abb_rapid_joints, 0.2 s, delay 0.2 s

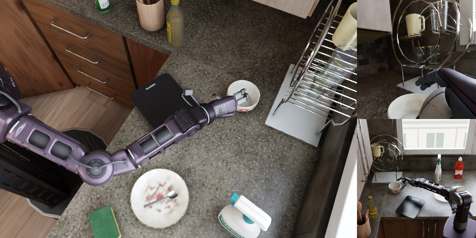R joints 47 60 -38 68 -112 20 -132, 659 -434 92, 68 44 -59, 70 -63 34, 81, tips 12 -9 104, 20 87 105, 5 88 105, -8 34 55, -18 32 50. Torso joints 650. Camera 266 -720 865, 25 36 -90, 81 -58 -1
MoveAbsJ [46.6,60.0,-37.7,68.3,-112.1,19.5,-132.1], vmax, fine, tool0;
g_MoveTo 80.6;
Set_thumb [12.4,-9.0,103.6];
Set_index [20.0,87.0,104.6];
Set_middle [5.2,88.2,105.2];
Set_ring [-7.9,33.8,55.0];
Set_little [-18.2,32.4,50.0];
Set_torso [649.8];

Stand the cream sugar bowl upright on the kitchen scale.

MoveAbsJ [45.3,57.5,-39.5,64.4,-108.8,15.2,-136.6], vmax, fine, tool0;
g_MoveTo 52.1;
Set_thumb [12.5,8.4,104.5];
Set_index [20.0,70.9,105.2];
Set_middle [5.2,74.0,105.3];
Set_ring [-8.0,33.0,54.4];
Set_little [-18.0,32.8,49.3];
